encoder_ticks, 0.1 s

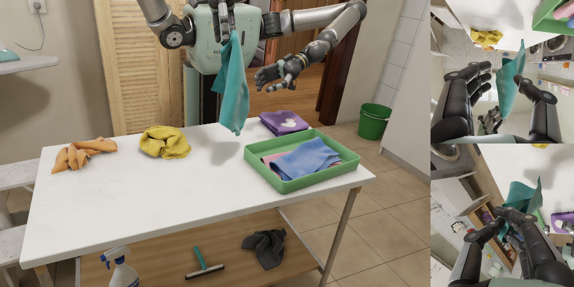R joints 161 35 -115 116 -80 25 9, 506 -196 1184, 54 -8 -84, -74 41 -53, 0, tips 0 -3 144, 23 -5 144, 0 12 150, -23 -5 144. L joints 115 54 -121 127 -6 14 0, 466 -20 1004, 11 -91 -39, 99 12 0, 40, tips 0 30 145, 23 -28 147, 0 -28 146, -23 -28 147. Torso joints 604. Base. Camera 1327 -592 1374, -78 36 -51, 40 92 3
3876,2448,737,3362,1137,2331,2153,0,0,-3,144,23,-5,144,0,12,150,-23,-5,144,3360,2661,674,3495,1984,2209,2053,40,0,30,145,23,-28,147,0,-28,146,-23,-28,147,604,0,0,2048

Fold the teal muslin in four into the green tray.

3895,2432,689,3345,1158,2354,2201,0,0,8,139,23,-5,143,0,-3,144,-23,-5,144,3365,2652,679,3524,1978,2139,2082,39,0,29,145,23,-28,147,0,-28,146,-23,-28,147,604,0,0,2048
